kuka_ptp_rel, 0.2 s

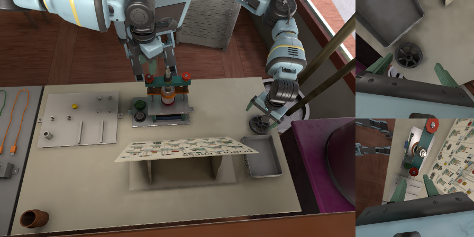R joints 153 30 -108 108 -58 84 142, 424 -116 312, 1 -1 -100, 95 31 1, 44. L joints 110 34 -98 62 92 -79 -36, 627 294 62, -1 0 -100, -90 -43 1, 110. Torso joints 430. Base. Camera 883 -199 866, -40 18 -90, 33 94 4

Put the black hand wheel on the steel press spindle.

R: PTP_REL {A1 -0.52, A2 6.83, A3 -2.92, A4 6.65, A5 -3.54, A6 -2.11, A7 -0.16}
L: PTP_REL {A1 -1.09, A2 -0.77, A3 -0.03, A4 -4.00, A5 0.06, A6 0.94, A7 -3.19}
